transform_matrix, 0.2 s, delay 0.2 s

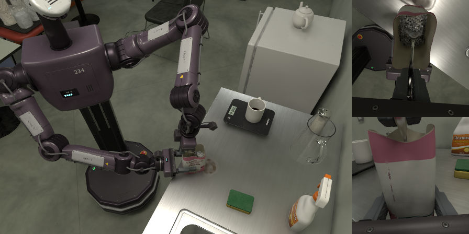R 462 363 56, 21 97 -12, 98 -21 0, 61. L 455 325 164, -4 -19 -98, 98 -21 0, 7. Camera 939 171 1009, -60 17 -78, 32 95 -4
right matrix: 0.027 0.977 0.210 0.462 0.121 -0.211 0.970 0.363 0.992 -0.001 -0.124 0.056; gripper: 0.061
left matrix: 0.207 0.977 -0.043 0.455 0.958 -0.211 -0.192 0.325 -0.197 -0.001 -0.980 0.164; gripper: 0.007

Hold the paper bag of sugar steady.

right matrix: 0.031 0.977 0.210 0.462 0.122 -0.212 0.969 0.362 0.992 -0.005 -0.126 0.056; gripper: 0.054
left matrix: 0.210 0.977 0.024 0.451 0.973 -0.212 0.094 0.307 0.097 0.004 -0.995 0.188; gripper: 0.000
